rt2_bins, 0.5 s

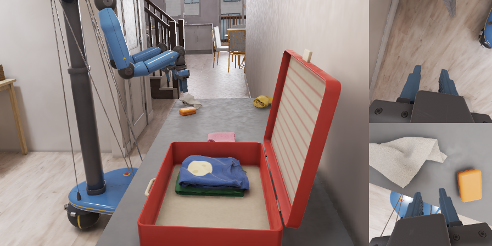R 476 -133 120, 9 2 -100, 24 -97 0, 32. L 471 262 112, 26 0 -97, -97 0 -26, 36. Base. Camera 109 -2039 574, 18 93 -32, 98 -20 -4

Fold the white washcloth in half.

0 117 144 132 81 123 165 169 128 128 128 128 128 128 159 128 128 128
